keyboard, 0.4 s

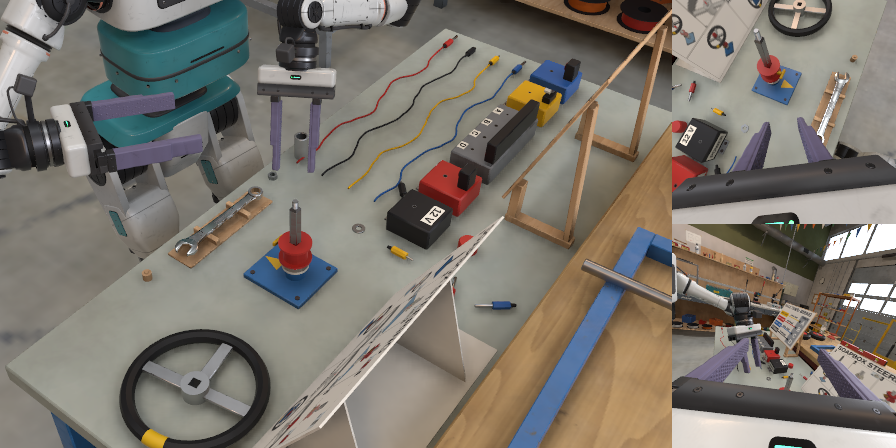R -201 678 935, 91 7 41, 42 -12 -90, 128. L -44 876 1094, -2 89 -46, -100 1 8, 50. Base. Camera 997, 2 68 73, 100 -3 0

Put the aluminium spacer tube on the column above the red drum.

L> d4 f5 w87 i1 e15
